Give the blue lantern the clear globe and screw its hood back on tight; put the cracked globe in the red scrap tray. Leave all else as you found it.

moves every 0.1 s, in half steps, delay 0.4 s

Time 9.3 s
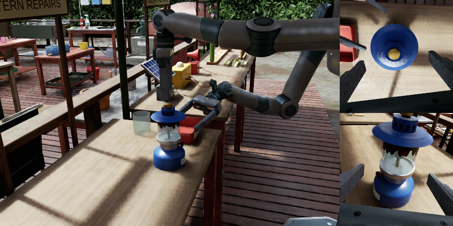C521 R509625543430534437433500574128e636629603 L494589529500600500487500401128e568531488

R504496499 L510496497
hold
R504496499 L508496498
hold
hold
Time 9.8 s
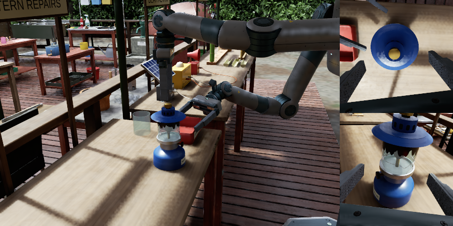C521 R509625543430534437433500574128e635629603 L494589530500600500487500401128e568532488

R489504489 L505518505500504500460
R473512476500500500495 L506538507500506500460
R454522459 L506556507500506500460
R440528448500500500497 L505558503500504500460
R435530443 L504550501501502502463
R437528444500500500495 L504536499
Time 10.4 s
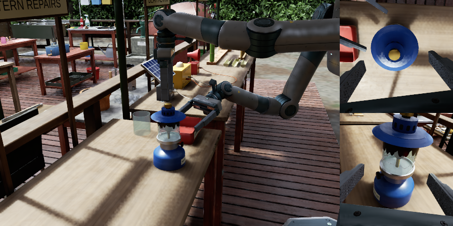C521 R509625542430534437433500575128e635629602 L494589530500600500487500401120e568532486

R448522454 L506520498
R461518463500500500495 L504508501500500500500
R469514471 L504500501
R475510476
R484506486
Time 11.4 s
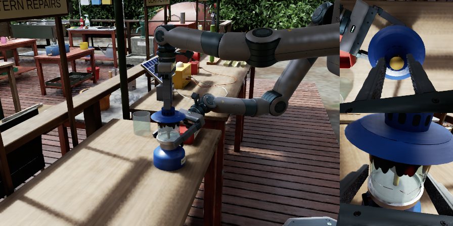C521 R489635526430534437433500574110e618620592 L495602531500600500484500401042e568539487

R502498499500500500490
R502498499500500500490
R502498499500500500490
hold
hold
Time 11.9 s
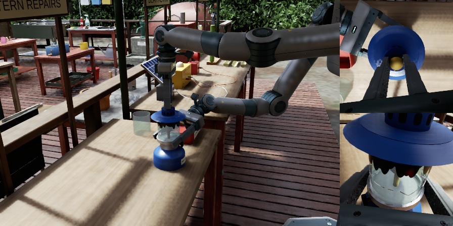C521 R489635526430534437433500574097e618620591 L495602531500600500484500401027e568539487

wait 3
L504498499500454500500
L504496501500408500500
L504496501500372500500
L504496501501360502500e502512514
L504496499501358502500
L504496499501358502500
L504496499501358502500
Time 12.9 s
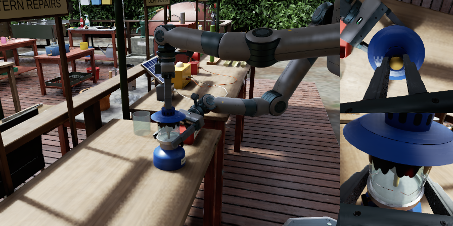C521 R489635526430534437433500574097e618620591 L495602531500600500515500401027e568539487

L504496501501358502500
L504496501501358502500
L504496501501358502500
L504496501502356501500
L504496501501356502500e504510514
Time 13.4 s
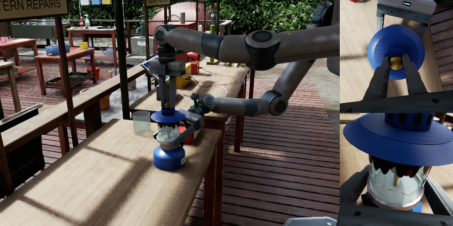C521 R489635526430534437433500574097e618620591 L495602531500600500593500463027e569541488

L504496499501358502500
L504496499501358502500
L504496501501358502500
L504496499501358502500
L504496501500358500500
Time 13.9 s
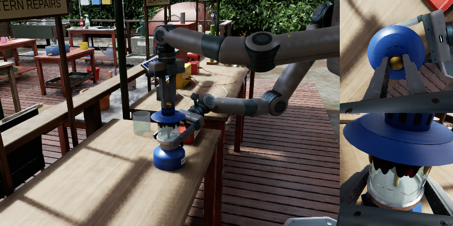C521 R489635526430534437433500574097e618620591 L495601531500600500578500562027e569543489

L504496501500356500500e504506522
L504496501500356500500
L504496501500358500500
L504496501500358500500
L504496501500358500500
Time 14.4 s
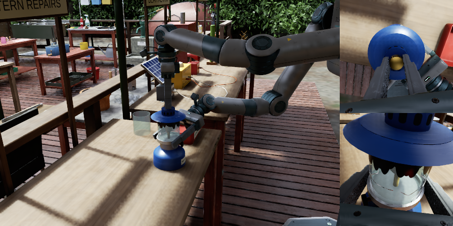C521 R489635526430534437433500574097e618620591 L495601531500600500486500599027e569545490

L504496501500358500500
L504496501500358500500e505504519
L504496501500356500500
L504496501500364500500
L504496501500404500500
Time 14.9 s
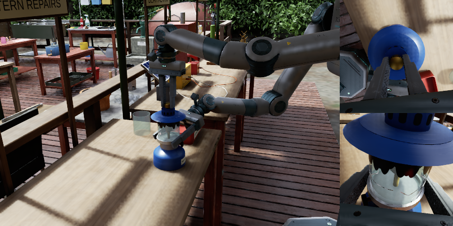C521 R489635526430534437433500574097e618620591 L495601531500600500407500537027e570547492

L504496501501448502500
hold
hold
L504496499500500500500
hold
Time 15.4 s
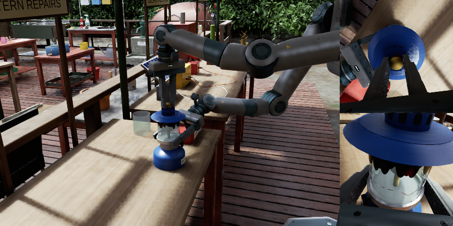C521 R489635526430534437433500574097e618620591 L495601531500600500414500450027e570549494

hold
hold
L504496501500500500510
hold
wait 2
L503498497500526500500
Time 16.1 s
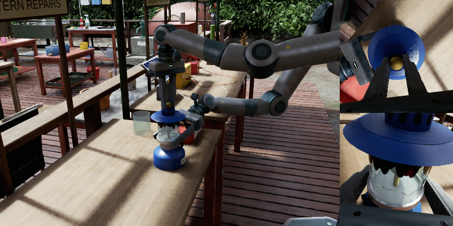C521 R489635526430534437433500574097e618620591 L495601531500600500416500446027e571550494

L503498497500570500500
L503498497500610500500
L504498499500632500500
L504498499500640500500
L506498498500642500500
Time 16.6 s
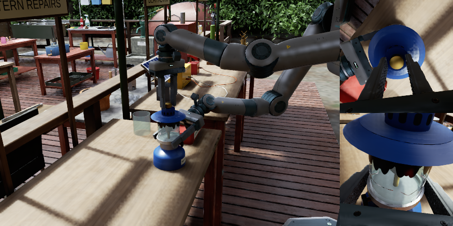C521 R489635526430534437433500574097e618620591 L495601531500600500414500448037e570549494

L506498498500642500500
L504498499500642500500
L504498501500642500500
L504498501500642500500
L504498499502644499500
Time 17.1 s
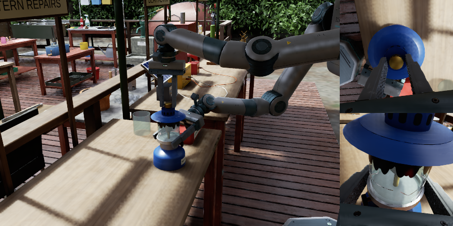C521 R489635526430534437433500574097e618620591 L495601531500600500407500536037e570547492

L504498499502644499500
L503496497500642500500
L504496499500642500500
L504498501500642500500
L504498501500642500500e500494508
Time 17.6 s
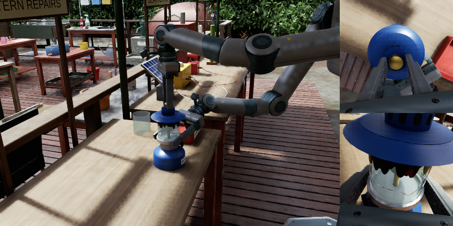C521 R489635526430534437433500574097e618620591 L495601531500600500484500599037e569544490

L504498499500642500500
L504498499500642500500
L504500499500642500500
L504498499500642500500
L504498499500642500500
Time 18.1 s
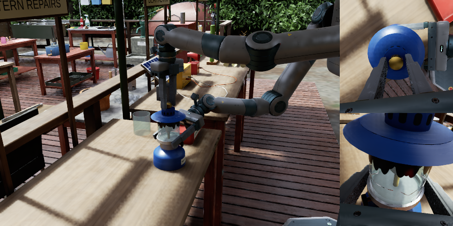C521 R489635526430534437433500574097e618620591 L495601531500600500578500563037e569542488

L504498499500642500500
L504498499500642500500
L504498499500642500500
L504498499500618500500
L504498499500574500500
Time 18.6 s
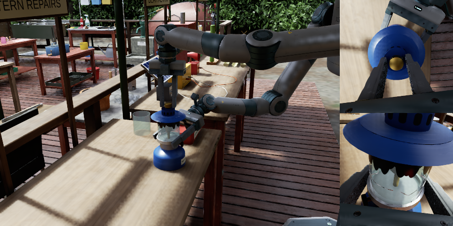C521 R489635526430534437433500574097e618620591 L495601531499600500594500465037e568540487

hold
hold
L504496499500502500463
hold
hold
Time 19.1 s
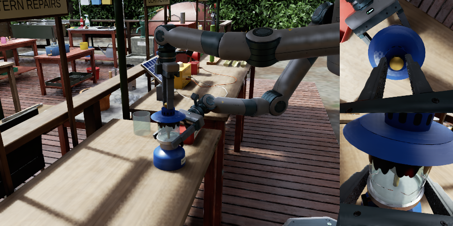C521 R489635526430534437433500574097e618620591 L495601531500600500529501404037e568539486

hold
L504496501500474500500
L504496501500430500500e501508518
L504496501500390500500
L504496501500368500500
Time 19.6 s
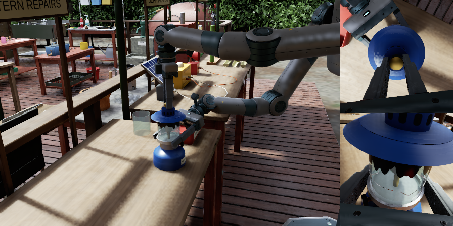C521 R489635526430534437433500574097e618620591 L495601531500600500525500403027e568539486

L504494501500360500500
L504494499500358500500
L504494499500358500500
L504494499500358500500
L504494501500358500500
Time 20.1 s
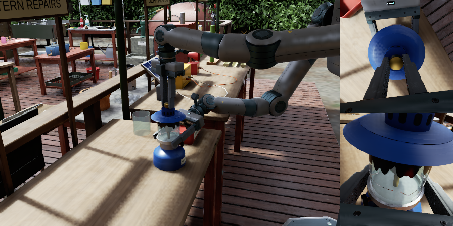C521 R489635526430534437433500574097e618620591 L495601531500600500577500436027e568540487

L504494501500356500500e505508519
L504494501500356500500
L504494501500358500500
L504494501501358502500
L504494501501358502500
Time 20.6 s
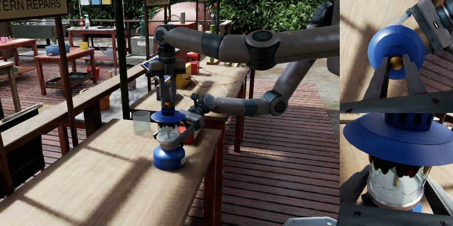C521 R489635526430534437433500574097e618620591 L495601531500600500594500534027e569541487

L504494501501358502500
L504494501501358502500
L504494501501358502500
L504494501501358502500e503508518
L504494501501356502500
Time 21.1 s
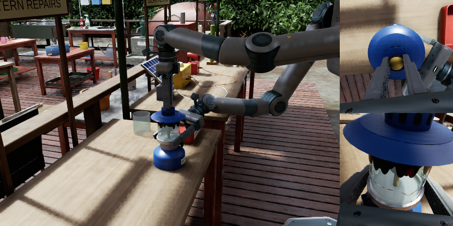C521 R489635526430534437433500574097e618620591 L495601531500600500517500599027e569543489

L504494501502356501500
L504494501502358501500
L504494501502358501500
L504494501500358500500
L504494501500358500500
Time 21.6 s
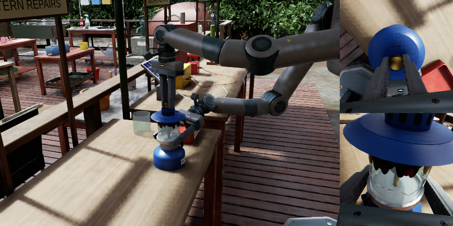C521 R489635526430534437433500574097e618620591 L495601531500600499423500564027e569546490

L504494501500382500500
L504494499500426500500
hold
hold
hold
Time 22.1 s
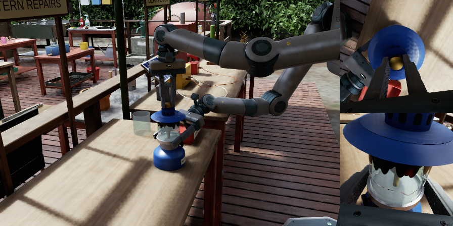C521 R489635526430534437433500574097e618620591 L495601531500600500406500466027e570547492

hold
L504498499
hold
hold
hold
L504498499500500500510
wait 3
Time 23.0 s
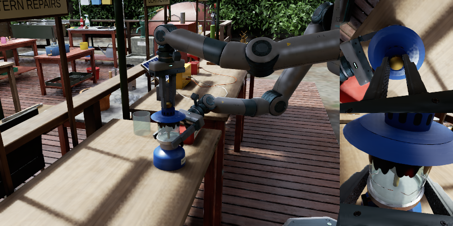C521 R489635526430534437433500574097e618620591 L495601531500600500416500446027e570548493

L506498498500502500500
L506496498500538500500
L504496499500582500500
L504496499501620502500
L504496499500636500500
L504496499500640500500
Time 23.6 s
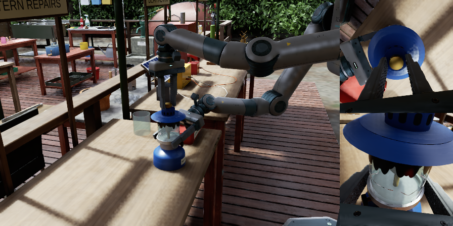C521 R489635526430534437433500574097e618620591 L495601531500600500415500447037e570548493

L504496501500642500500
L504498501500642500500
L504498499500642500500
L503498497500642500500
L503498497500642500500e499492504
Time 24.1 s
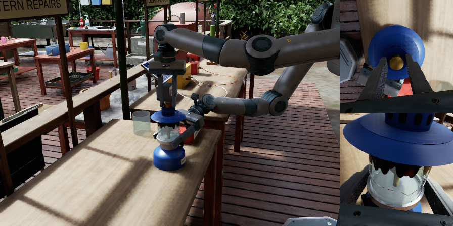C521 R489635526430534437433500574097e618620591 L495601531500600500405500531037e569546491

L504498499500644500500
L504498501500644500500
L504498501500642500500
L504498501500642500500
L504498499500642500500
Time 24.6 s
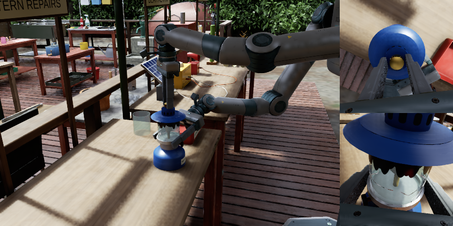C521 R489635526430534437433500574097e618620591 L495601530500600500480500598037e569543489

L504498499500642500500
L504496499500642500500
L504498499500642500500
L503498497499642498500e502494514
L504498499499642498500
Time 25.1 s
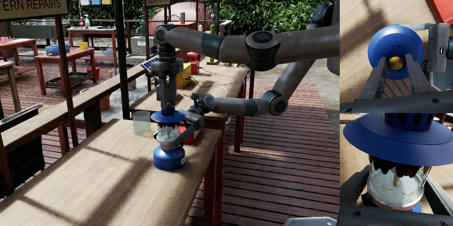C521 R489635526430534437433500574097e618620591 L495601531499600500575501566037e569542487

L504498499500642500500
L504498499500642500500
L504498499500644500500
L504498501500640500500
L504498501500606500500
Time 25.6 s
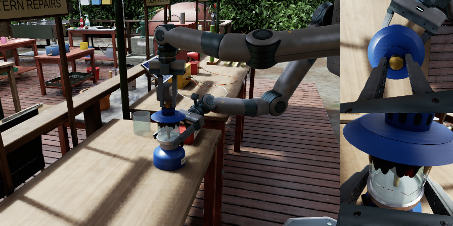C521 R489635526430534437433500574097e618620591 L495601531500600500595500469037e568540487

hold
L504498499500522500500
L504498499500506500463
hold
hold
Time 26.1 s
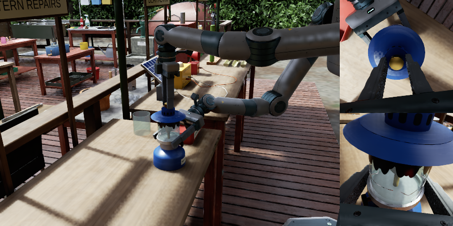C521 R489635526430534437433500574097e618620591 L495601531500600500530500405037e568538486

hold
L504498499500496500500
L504498499500462500500
L504496499500416500500
L504496499500380500500
L504496499500364500500
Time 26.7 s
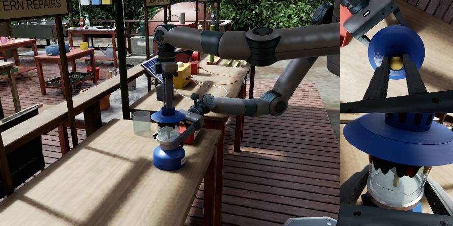C521 R489635526430534437433500574097e618620591 L495601531500600500525500403027e568538486

L504496499500360500500e503510518
L504494499500358500500
L504494499500358500500
L504494499500358500500
L504494499500358500500
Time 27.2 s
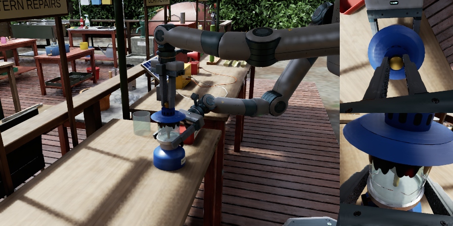C521 R489635526430534437433500574097e618620591 L495601531500600500581500441027e568539486

L504494499500358500500
L504494499500356500500
L504494499500356500500
L504494499500358500500
L504494499500358500500e505508517
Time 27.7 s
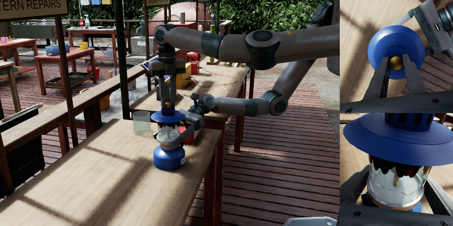C521 R489635526430534437433500574097e618620591 L495601531500600500592500540027e569541487

L504494499501358502500
L504494499501356502500
L504494499501356502500
L504494499500358500500
L504494499500358500500
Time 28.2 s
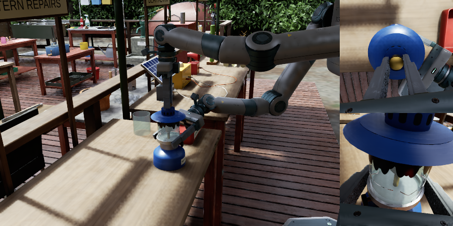C521 R489635526430534437433500574097e618620591 L495601531500600500500500600027e569543489

L504494499500358500500
L504494499501358502500
L504494499501358502500
L504494499500358500500e506508521
L504494499500360500500
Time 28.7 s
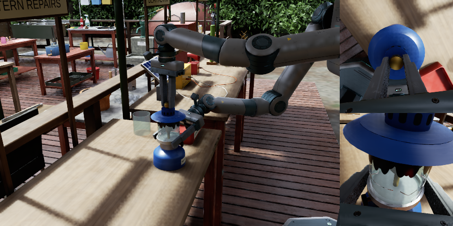C521 R489635526430534437433500574097e618620591 L495601531500600500419500559027e569545490

L504494499500394500500
L504494499501440502500
hold
hold
L506496498500498500500
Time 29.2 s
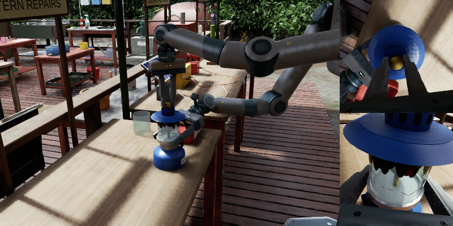C521 R489635526430534437433500574097e618620591 L495601531500600500408500461027e570547492

hold
hold
hold
L504496499500500500510
L504496499500500500509
hold
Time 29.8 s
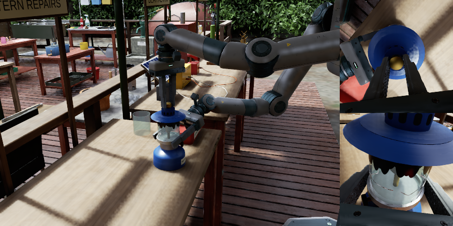C521 R489635526430534437433500574097e618620591 L495601531500600500416500446027e570548492

hold
L504498499500518500500
L504498499500560500500
L504498499500602500500
L504498499500630500500
L504498499500640500500
